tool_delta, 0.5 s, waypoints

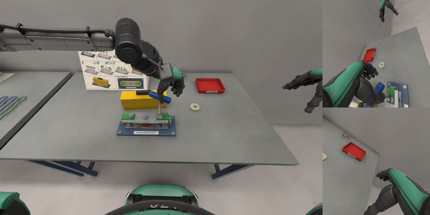R 487 268 279, 0 100 1, 17 -1 99, 96, tips 15 -12 123, 21 106 124, 4 106 125, -13 107 122, -28 104 102. L 32 270 283, 1 100 1, -82 1 -57, 53, tips 15 -11 124, 21 -79 125, 4 -80 125, -13 -80 122, -27 -83 109. Base. Camera 1290, 0 76 65, 100 0 0

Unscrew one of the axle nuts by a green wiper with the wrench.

R500500500t500500500i500500500m500500500r500500500l500500500 L471527505501501477485t500490500i500506499m500505500r500505500l500506500 B500500500
